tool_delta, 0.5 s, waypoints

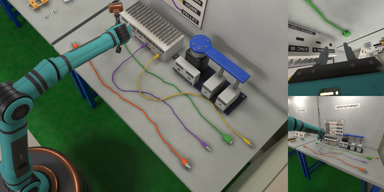R -165 1161 994, -10 71 70, -99 0 -14, 48. Camera 1261, -3 89 46, 100 3 0

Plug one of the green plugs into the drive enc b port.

R480537548465500465500
